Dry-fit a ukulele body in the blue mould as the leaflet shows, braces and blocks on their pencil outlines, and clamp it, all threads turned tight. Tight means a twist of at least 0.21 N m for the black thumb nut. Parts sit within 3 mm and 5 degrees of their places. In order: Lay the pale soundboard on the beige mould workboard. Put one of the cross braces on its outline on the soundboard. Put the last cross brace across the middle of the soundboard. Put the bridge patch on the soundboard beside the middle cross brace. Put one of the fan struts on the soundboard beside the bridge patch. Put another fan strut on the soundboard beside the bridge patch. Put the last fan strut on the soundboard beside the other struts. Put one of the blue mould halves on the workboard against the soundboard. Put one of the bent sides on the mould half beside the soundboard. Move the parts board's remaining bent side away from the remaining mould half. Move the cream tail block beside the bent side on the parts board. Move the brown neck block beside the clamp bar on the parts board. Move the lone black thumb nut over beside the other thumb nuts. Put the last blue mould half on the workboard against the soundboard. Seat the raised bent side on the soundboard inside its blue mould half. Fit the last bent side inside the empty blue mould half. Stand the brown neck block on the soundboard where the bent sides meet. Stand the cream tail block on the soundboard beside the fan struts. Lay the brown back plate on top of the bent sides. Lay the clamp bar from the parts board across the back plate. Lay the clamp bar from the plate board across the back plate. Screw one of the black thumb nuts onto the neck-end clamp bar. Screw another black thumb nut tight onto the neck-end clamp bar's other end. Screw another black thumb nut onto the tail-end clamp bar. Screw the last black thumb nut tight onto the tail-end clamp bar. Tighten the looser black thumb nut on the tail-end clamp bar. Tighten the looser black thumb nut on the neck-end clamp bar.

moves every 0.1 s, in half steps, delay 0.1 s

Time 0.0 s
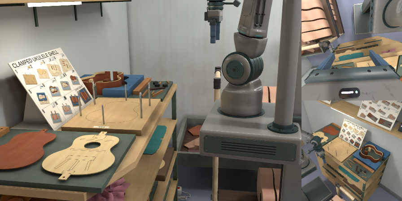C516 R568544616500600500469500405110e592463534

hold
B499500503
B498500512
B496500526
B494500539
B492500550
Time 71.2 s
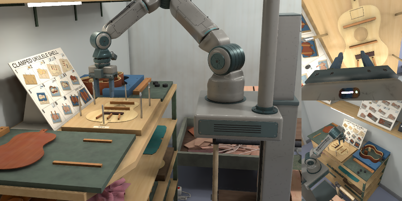C516 R449593599500600500594500465073e520493628

R518474601500496500500e550492538
R518474601501496498500e548496537
R518478601501496498500
R518482601500496500500
R520488602500496500500
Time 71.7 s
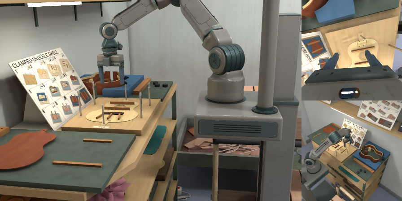C516 R455587626500600500595500469086e533492638

R519492603502496501500
R519500603502494501500e532518537
R519504603e527526541
R519508603500496500500
R519510603500496500500
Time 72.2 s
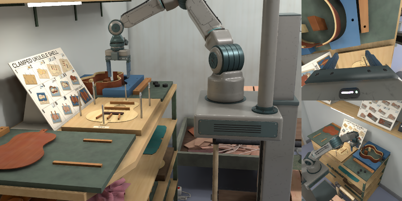C516 R460587655500600500596500474086e542497648

R519512603501496498500
R519512603500496500500
R519512603500496500500e515538534
R520512602502496501500e511540532
R518512601502496501500e506540529
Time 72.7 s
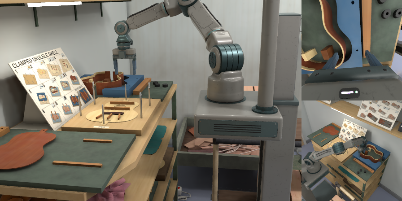C516 R466590683500600500597500478086e546506657

R518512596502496501500e498542527
R515522578500496500500
R510532554
R505536528
R500532507
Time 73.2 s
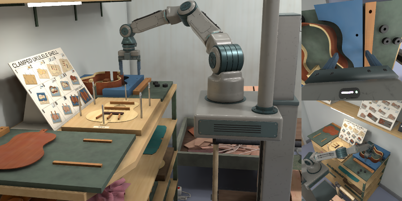C516 R470597701500600499598500480086e545517662

R500520500
hold
hold
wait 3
R499500497
hold
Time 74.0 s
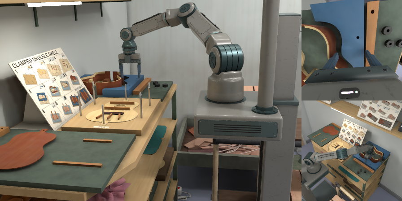C516 R470599701500600500598500480086e545518663

hold
hold
R500504500
R500510500
R500516500
R500516500
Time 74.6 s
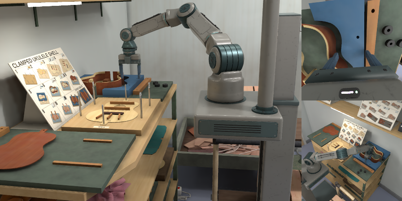C516 R469601701500600500598500480086e544518663

R498516499
R498520499
R500522500
R500524500
R500524500
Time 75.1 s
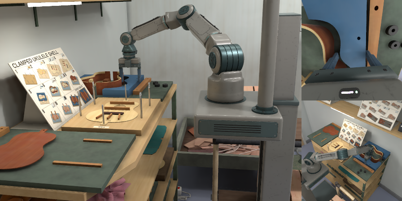C516 R469606701500600500598500480086e544521664

R500520500
R500512500
hold
hold
hold
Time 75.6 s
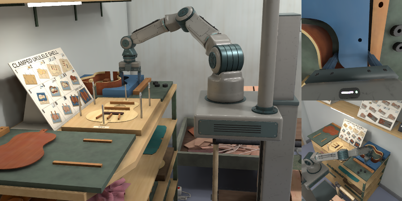C516 R469610701500600500598500480086e543522664

R500498500502500501460
R500498500502500501460
R500500500500500500460
R498500499500500500490
R500498500500500500490
R500498500500500500490
hold
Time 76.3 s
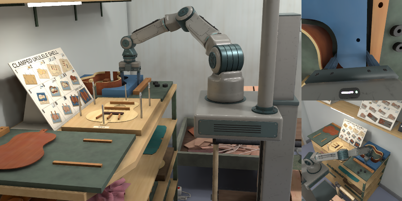C516 R469610701500600500598500480078e543522664

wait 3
R500480500
R500458500e506486497
R498438499
R501428498
R500424496
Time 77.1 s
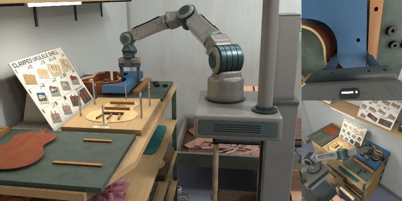C516 R469601701500600501598500480078e545517663

R502426489
R507436465
R511446437e528450479
R517452415
R518458404
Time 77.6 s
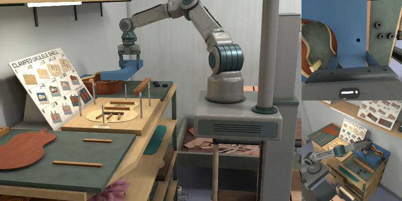C516 R471585691500600501598500480078e550504656

R519462400
R517462399
R519460400e525450461
R519462400
R519466400
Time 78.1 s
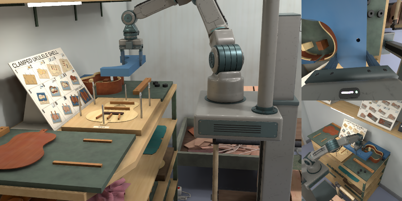C516 R475575664500600501598500480078e558488645

R518472397
R517480394
R519488395
R519496395e508470458
R519502395
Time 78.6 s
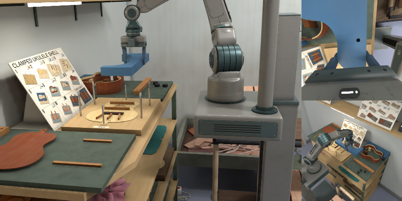C516 R480570636500600501598500480078e561476630

R519504395
R517506394
R517506394
R518506397
R517506406
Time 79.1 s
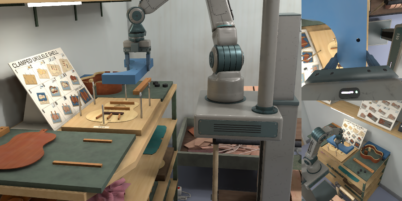C516 R485573608500600501598500480078e560469616

R515508418
R509514445
R503518471
R499510490
hold
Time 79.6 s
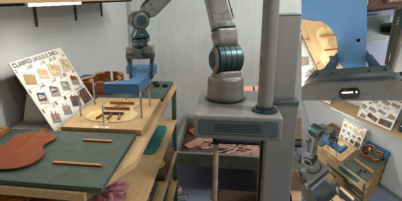C516 R487577592500600501598500480078e556468611

R500496500
hold
hold
hold
R500506500497500501500
R501516498
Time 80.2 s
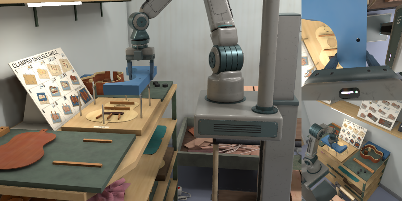C516 R487577592500600501598500480078e556468612

R501516498
R500510500
R500508500
R500508500
R498506499
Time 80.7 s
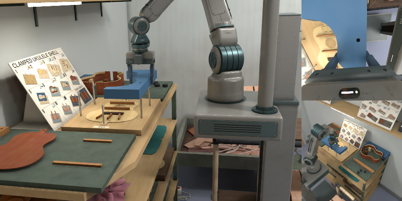C516 R487582592500600500598500480078e553469614

R500504500
R500500500
hold
hold
R501512498
